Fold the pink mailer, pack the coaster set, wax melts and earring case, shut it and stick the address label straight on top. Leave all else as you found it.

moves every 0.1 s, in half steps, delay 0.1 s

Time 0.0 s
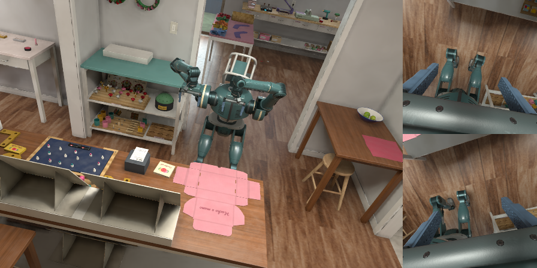C537 R516739646499600500401499516110e491706714 L587740640501600501401501516110e657700661

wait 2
R496498502498502499500
R489496504
R482496506497504497500
R477494510494508495500e490506522
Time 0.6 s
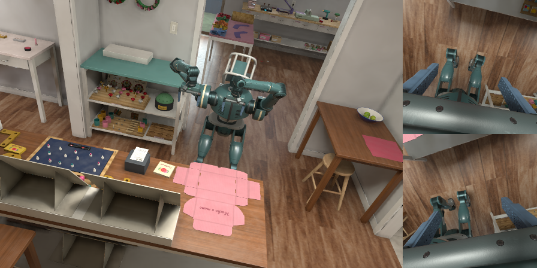C537 R514739647500600500402500517110e490707714 L587740640501600501401501516110e657700661

R472492513491510495500e488508531
R465492515491510495500e484512536
R459492519491512492500e480518538
R455494521490514490500e477524541
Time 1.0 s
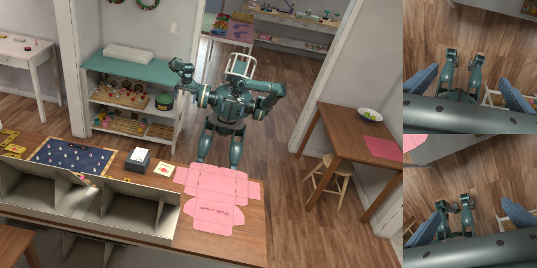C537 R508737650504600493403506524110e487709720 L587740640501600501401501516110e657700661

R453496524489514488500e477530545
R450498524487514487500e474534548
R449502526486514486500e471540549
R452508525485514483500e471548546
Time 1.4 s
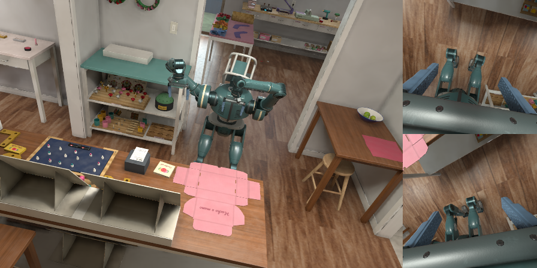C537 R497736655512598483407517534110e482715730 L587740640501600501401501516110e657700661

R453514524485512480500e471556543
R455518521485510480500e470562537
R460524514485508480500e471568530
R470528509485506477500e472572522
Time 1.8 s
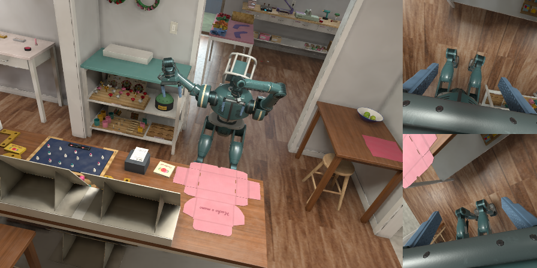C537 R488740660524592470414535538110e475727739 L587740640501600501401501516110e657700661

R478532502486502476500e473576512
R487534494486498476500e473578499
R498534483486496476500e476578488
R511530473485492477500e479574475
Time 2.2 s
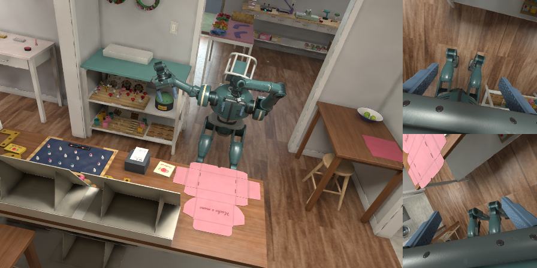C537 R484747659540583460423554534110e469744742 L587740640501600501401501516110e657700661

R523526465486488479500e480572461
R537522458487484482500e484566449
R550516450487480484500e489560437 Le500500500
R561510446488478486500e490550426
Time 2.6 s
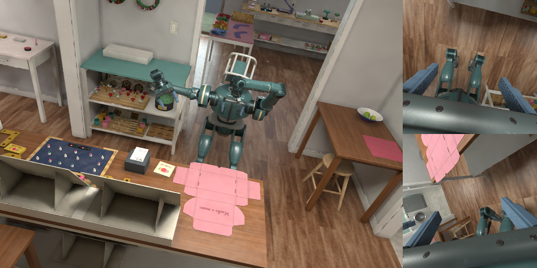C537 R490752651556571457429568520110e465759734 L587740640501600501401501516110e657700661

R574502439490476490500e498538413
R584502434495474491500e505524401
R592504427499472492500e513512395
R597512421508474493500e522502389
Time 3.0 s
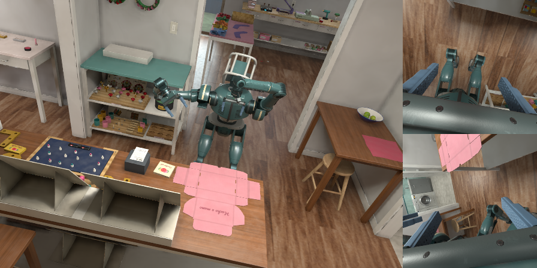C537 R506753638569564465433574503110e465768715 L587740640501600500401501516110e657700661

R597522421514478498500e532494387
R597530424520482503500e538484395
R593538429521484509500e544472400
R589542433522488515500e550466409 Le498500499
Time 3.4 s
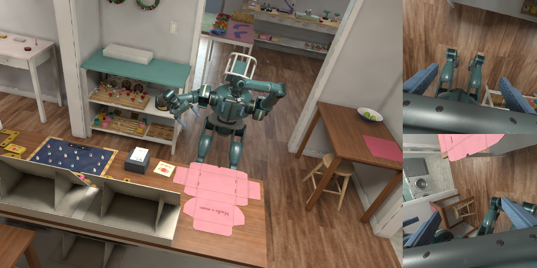C537 R527759621573567485432574501110e471766691 L587740640501600500401501516110e657700661

R585542442521490519500e556464417
R580542449520494523500e560458425
R570542454516496528500e561452436
R560538461513498531500e563450443
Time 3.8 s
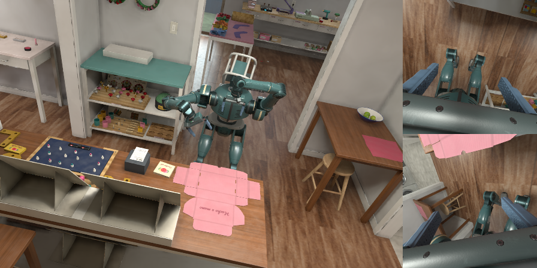C537 R545768609562579501421561506110e484758673 L587740640501600501401501516110e657700661

R550534466509500533500e562450455
R542530470507502533500e563454460
R533524472504502534500e562456468
R524518473501504531500e558454475
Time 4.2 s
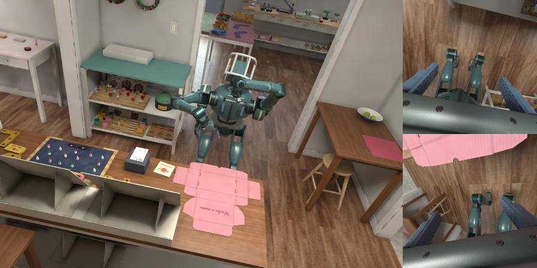C537 R555775602540591507409540510110e497748662 L587740640501600501401501516110e657700661

R517512475498504532500e555456483
R510506478496506530500e551460487
R506502479496506527500e547462492
R502500481496506525500e542468495
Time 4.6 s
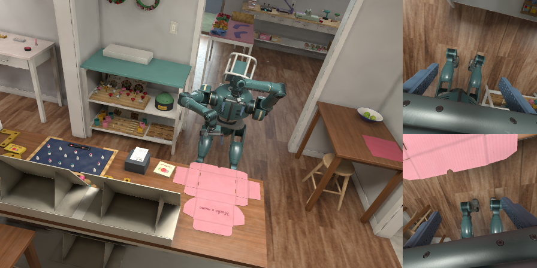C537 R558777597519598505402518513110e510738658 L587740640501600501401501516110e657700661

R503498484495504519500e535476495
R500496487495504516500e528482497
R499494489496504515500e524486499
R498494493497502510500e518488499
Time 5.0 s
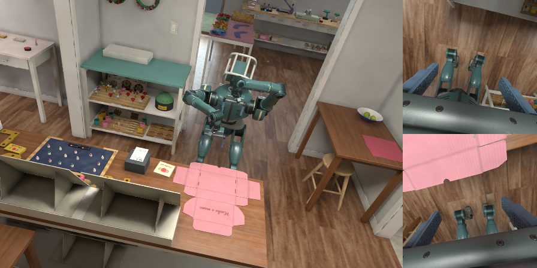C537 R558776594505600501401504516110e518733657 L587740640501600501401501516110e657700661

R499496494498500506500
hold
R500500500499500502500
hold
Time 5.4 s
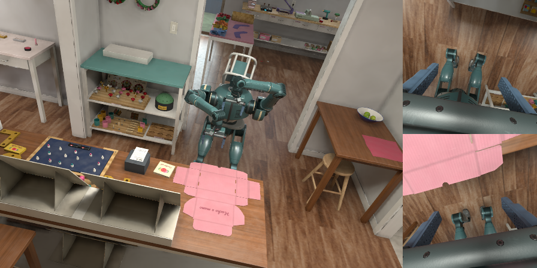C537 R558775593500600500401500516110e521731657 L587740640501600501401501516110e657700661

hold
hold
B504500501
B514500502
B529500504
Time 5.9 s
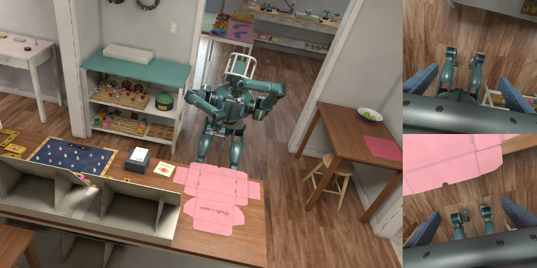C537 R558775593500600500401500516110e520731656 L587740640501600500401501516110e657700660

B543500506
B553500507
B558500508
B559500508
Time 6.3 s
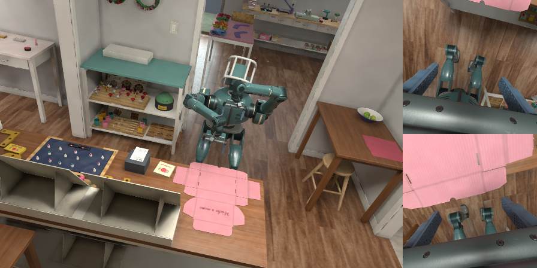C537 R558775576500600500401500514110e519731639 L586740623501600500401501514110e655700645

B555500508
B547500507
B535500505
B520500503
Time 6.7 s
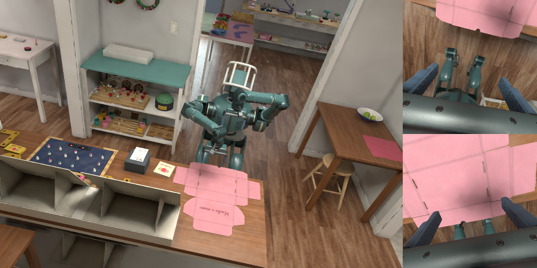C537 R557776551500600500401500512110e517731614 L584740599501600501401501512110e653700623

hold
hold
hold
hold
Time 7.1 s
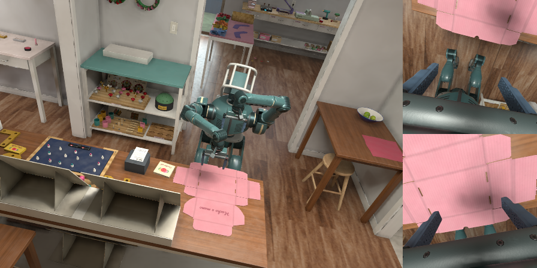C537 R558775546500600500401500512110e517731608 L584740594501600501401501511110e653700618

hold
hold
R488542493500500500495 L508536496495472506482
R476586486500502500490 L515574491491444511463
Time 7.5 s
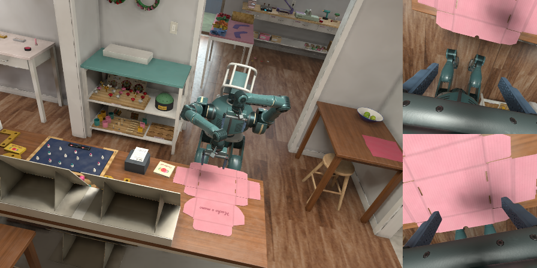C537 R558775546500600500401500512110e517731608 L584740594501600501401501511110e653700619

R469608481 L517590488490432515500e545494518
R473598483500502500500 L516588490490430515460e535490523
R482560491 L518586491489432514466
L519588489489432514460e522500508
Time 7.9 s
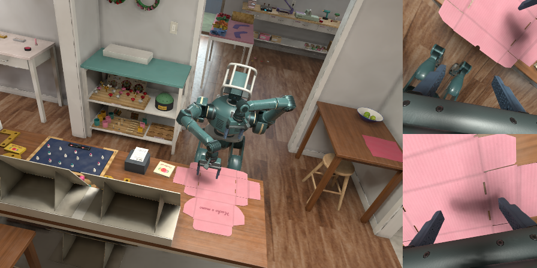C537 R552795543500600500401500513100e512740606 L587758592493599492406491466080e662699622

L522586489490430515465e519508495
L522588489490430515460e514514483
R500500500 L519586489490432515465e502514478
L519588489490432515460e488508483
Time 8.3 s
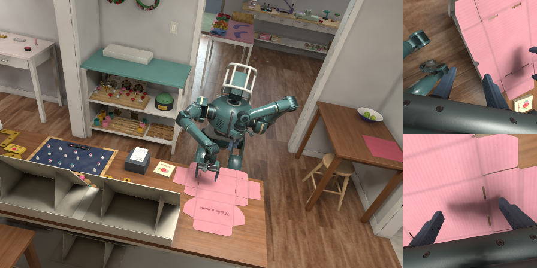C537 R551798543500600500401500513100e511741606 L592777590491597479436478426044e665701621

L520588491492430514465e473506486
L521582493492434514500e463504486
L514550496494460508500e473502492
L506516499497486503500
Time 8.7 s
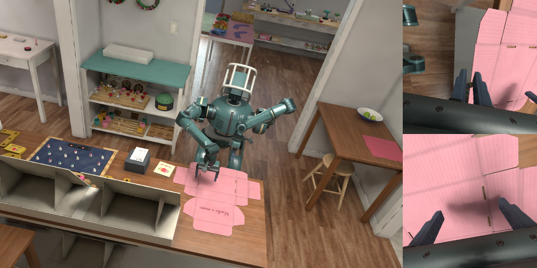C537 R551798543500600500401500513100e511742606 L596795587495594468481467407008e660702617

hold
hold
R500538500 L499534494492498501500e481510482
R500572500 L498566490483498502500e454516471
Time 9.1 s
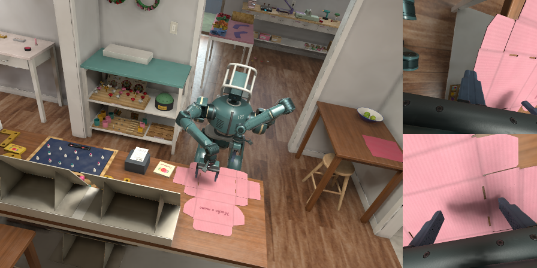C537 R551798543500600500401500513100e511742606 L597797587495594466488466407000e659702617

R497576500 L495576483483498502500e443520469
R500550500 L496560476485500503500e459528465
R502526501 L498534478490500502500e488528467
L498508480e509518482
